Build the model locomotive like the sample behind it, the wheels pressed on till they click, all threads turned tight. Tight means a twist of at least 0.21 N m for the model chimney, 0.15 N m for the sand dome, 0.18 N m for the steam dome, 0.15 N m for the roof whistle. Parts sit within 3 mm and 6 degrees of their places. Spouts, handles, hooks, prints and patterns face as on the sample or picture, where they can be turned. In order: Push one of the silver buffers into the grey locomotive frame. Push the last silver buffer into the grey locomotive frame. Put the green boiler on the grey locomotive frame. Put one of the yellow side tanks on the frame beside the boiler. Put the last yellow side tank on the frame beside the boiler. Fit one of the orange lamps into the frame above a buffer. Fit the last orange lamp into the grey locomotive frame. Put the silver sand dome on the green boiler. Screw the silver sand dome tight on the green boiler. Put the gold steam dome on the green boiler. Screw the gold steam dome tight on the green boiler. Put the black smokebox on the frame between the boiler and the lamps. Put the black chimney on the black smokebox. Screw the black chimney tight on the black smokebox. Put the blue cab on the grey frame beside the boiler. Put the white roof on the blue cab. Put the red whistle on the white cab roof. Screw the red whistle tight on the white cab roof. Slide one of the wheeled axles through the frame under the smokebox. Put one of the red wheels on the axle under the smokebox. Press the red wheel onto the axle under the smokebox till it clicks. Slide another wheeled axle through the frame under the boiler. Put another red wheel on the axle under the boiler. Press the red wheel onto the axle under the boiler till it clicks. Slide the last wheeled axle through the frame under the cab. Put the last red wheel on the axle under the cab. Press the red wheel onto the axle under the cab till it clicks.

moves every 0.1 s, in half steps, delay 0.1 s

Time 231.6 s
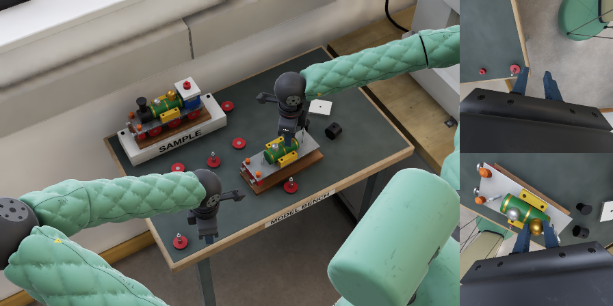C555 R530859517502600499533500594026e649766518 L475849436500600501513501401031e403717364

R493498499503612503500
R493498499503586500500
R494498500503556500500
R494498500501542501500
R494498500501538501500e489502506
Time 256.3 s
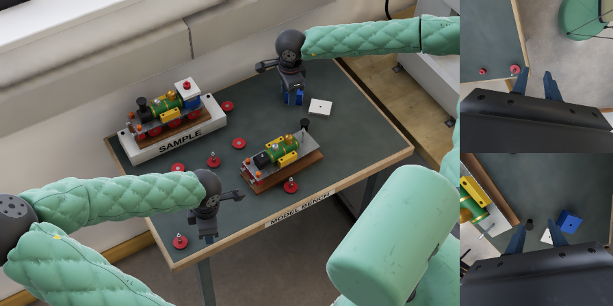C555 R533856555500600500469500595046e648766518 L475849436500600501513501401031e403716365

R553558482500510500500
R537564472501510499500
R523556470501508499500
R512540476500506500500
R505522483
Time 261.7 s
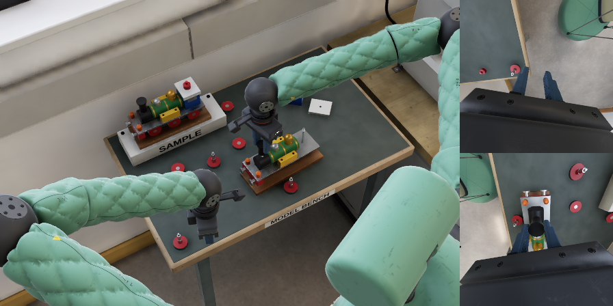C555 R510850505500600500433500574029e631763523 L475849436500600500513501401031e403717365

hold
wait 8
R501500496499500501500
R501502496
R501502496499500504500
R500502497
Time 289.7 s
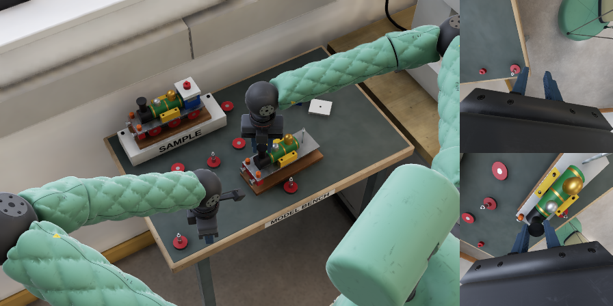C555 R510854505500600499599500485029e632769523 L475849436500600501513501401031e403716366

R498496496501602499510e486504503
R498496496501552499508
R498496496500492500500
R501496496499438499500
R503498497499406499500
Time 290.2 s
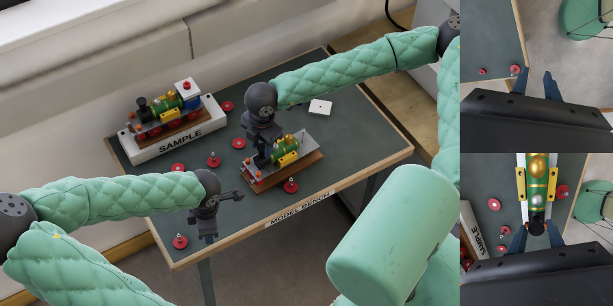C555 R510854505500600500575500434037e631770523 L475849436500600501513501401031e403716366

R501498499500394500500e489494503
R501498499500388500500
R500496497500390500500
R500496497500390500500e489496503
R500496497500388500500
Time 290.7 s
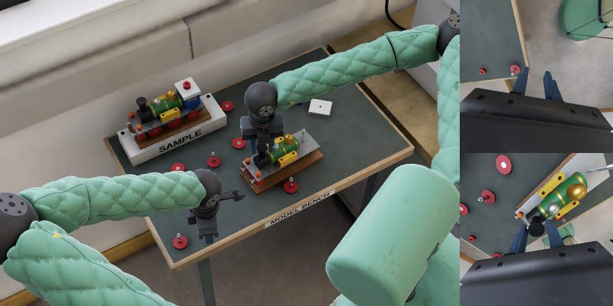C555 R510854505501600500598499519037e631769523 L475849436500600500513501401031e403716366

R500496497500388500500
R501496496500388500500e489494503
R500496497500388500500
R500496497500390500500
R500498497500390500500e489498503
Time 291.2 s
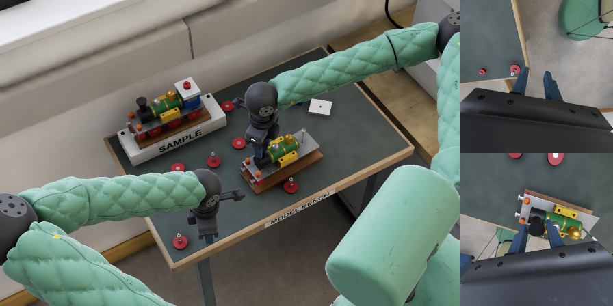C555 R510854505501600500537500593037e631766523 L475849436500600500513501401031e403716366

R500498497499388501500
R498496496500390500500
R501498496500390500500e489500503
R500496497500388500500
R500496497500388500500e487492502
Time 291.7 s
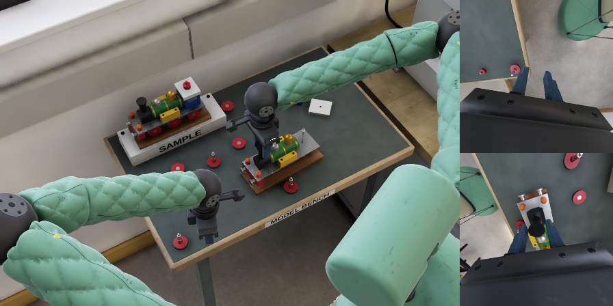C555 R510854505500600500443500582037e630765523 L475849436500600500513501401031e403716366

R500498497500390500500
R500496497500388500500
R500496497500390500500e484498502
R500496497500392500500
R500496497500390500500
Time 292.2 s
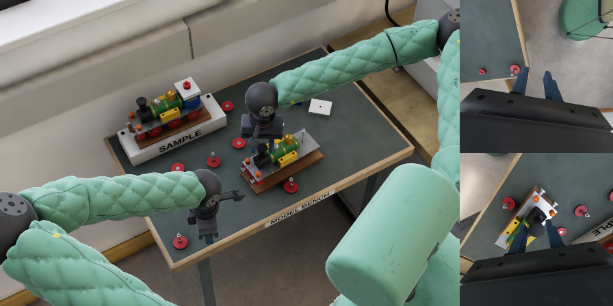C555 R510854505500600500400500496037e630764523 L475849436500600501513501401031e403716366

R501496496500388500500e484498502
R500496497500390500500
R498496496500390500500e483494503
R498496496500398500500
R500498497500432500500
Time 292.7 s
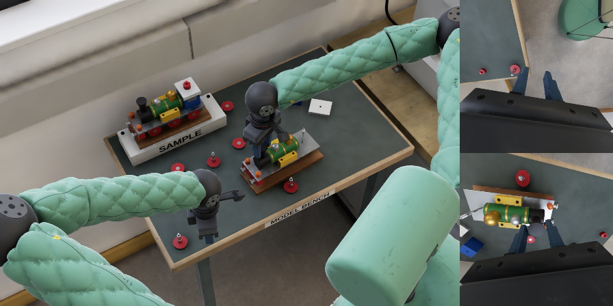C555 R510854505500600500447500415037e630762523 L475849436500600500513501401031e403716366

R501500499501474499500
R500496497
hold
hold
hold
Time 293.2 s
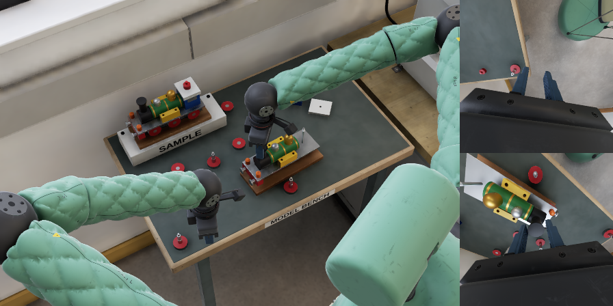C555 R510854505501600500475500403037e629762523 L475849436500600500513501401031e403716366

R500496497500516500482
R500496497500536500500
R500496497500568500500e487504502
R500498494500592500500
R500498494500606500500
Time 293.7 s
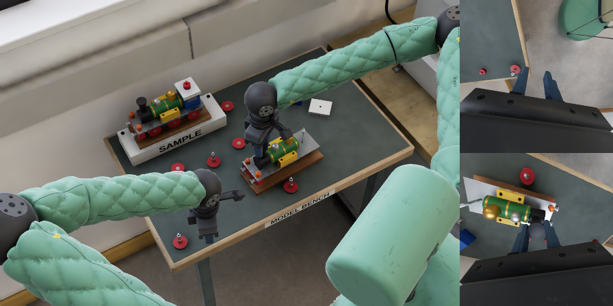C555 R510854505501600500444500417029e629762523 L475849436500600500513501401031e403716366

R500498494500606500500e494508503
R500498494500582500500
R500498494500556500500
R500498494500540500500
R500498494500536500500
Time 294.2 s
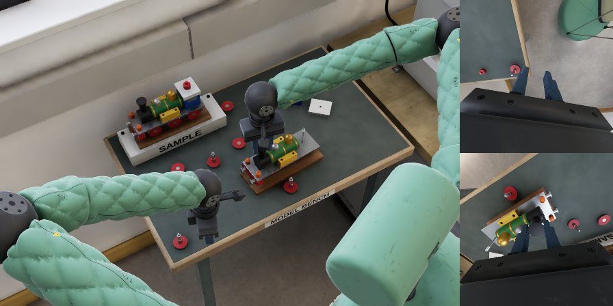C555 R510854505500600500403500475029e630763523 L475849436500600500513500401031e403716366

R500498494500536500500
R500498494500540500500
R500498494500566500500e487506502
R500498494500594500500
R500498494501608499500e492506503
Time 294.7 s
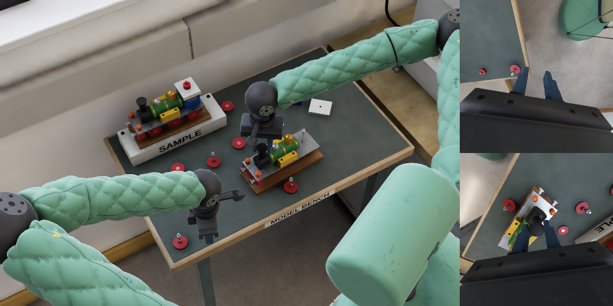C555 R510854505500600500402500522029e630764523 L475849436500600500513501401031e403716366

R500498494501606499500
R498498496500582500500
R498498496500554500500
R498498496500540500500e490504504
R498498496500536500500
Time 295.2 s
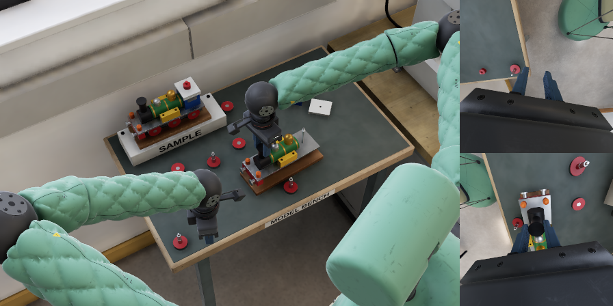C555 R510854505500600500441500581029e631766523 L475849436500600500513501401031e403716366

R498498496500538500500
R498498496500542500500
R498498496500566500500e489504503
R498498496500592500500
R498498496500608500500
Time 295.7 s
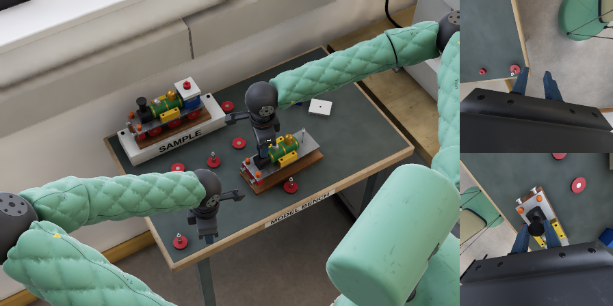C555 R510854505500600500484500599029e631766523 L475849436500600500513501401031e403716366

R498498496500612500500e490512502
R498498496500612500500
R498498496501610499500
R498498496501610499500e492508503
R498498496501606499500
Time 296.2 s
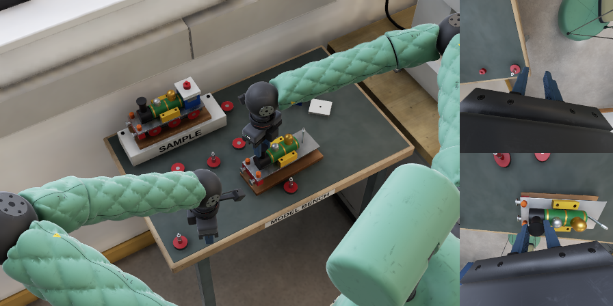C555 R510854505500600500574500567029e631768523 L475849436500600500513501401031e403716366

R498498496501572499500
R500498497501538499500
R500498497501518499500
R500500497501514499500
R500500497501514499500
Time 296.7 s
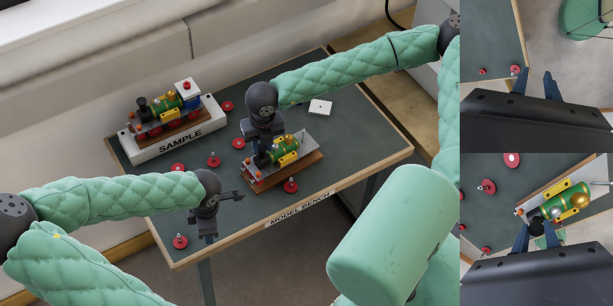C555 R510854505500600500597500526029e631769523 L475849436500600501513501401031e403716366

R500500497501516499500
R500502497501524499500
R500502497501534499500e486502503
R500502497501540499500
R500502497501540499500
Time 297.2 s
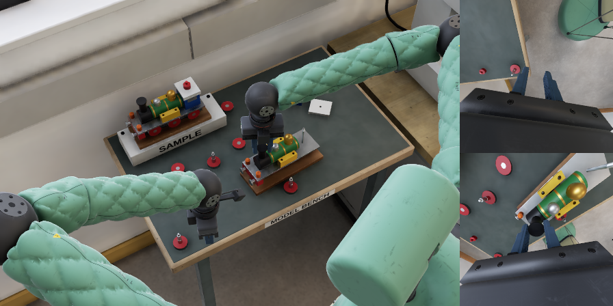C555 R510854505500600500600500504029e632769523 L475849436500600501513501401031e403716366

R500502497501540499500
R500502497500542500500
R500502497500540500500
R500502497500538500500
R500502497500530500500e484504502
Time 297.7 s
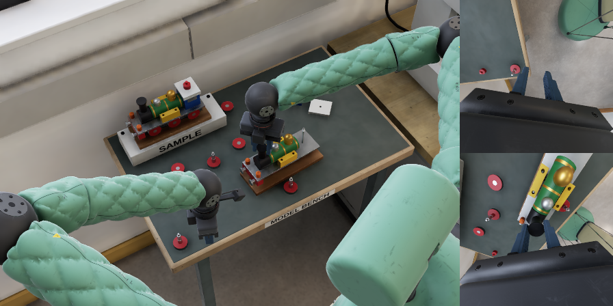C555 R510854505500600500595500468029e632770523 L475849436500600501513501401031e403716366

R500502497500520500500
R500502497500514500500
R500502497500514500500
R500502497500514500500
R500502497500516500500
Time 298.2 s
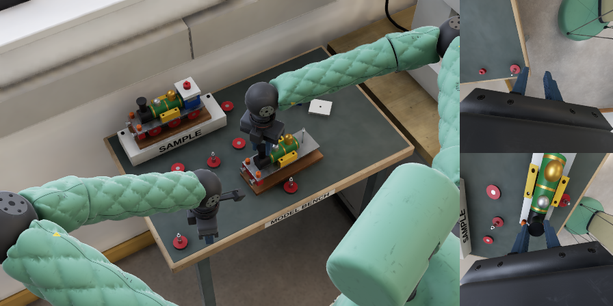C555 R510854505500600500588500452029e632770523 L475849436500600500513501401031e403716366

R500502497500524500500
R500502497500534500500
R500502497500538500500
R500502497500536500510e489502503
R500500497500510500508
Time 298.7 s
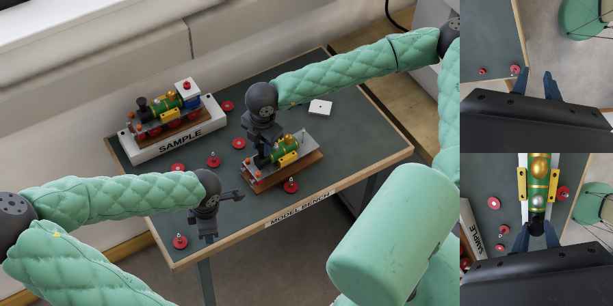C555 R510854505500600500572500431029e632771523 L475849436500600500513501401031e403716366

R500496497500474500500
R501490496500432500500
R501494496500402500500e487498502
R501496496500388500500
R500498497500382500500e483494503
